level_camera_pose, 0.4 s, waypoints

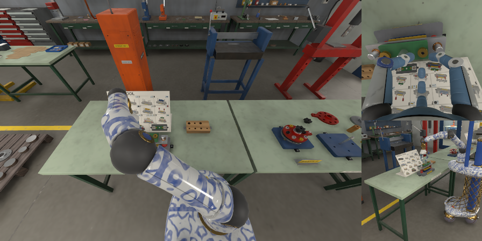R -259 570 400, 1 100 1, -80 0 59, 36, tips 0 -26 146, 22 13 146, -23 13 147. Base. Head 0 50. Camera 1603, 0 76 65, 100 0 0
R435643350501600501420500559036t500500500i500500500m500500500 B500500500 E500500

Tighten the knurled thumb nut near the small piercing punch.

R435648350500600501417500556036 E499500
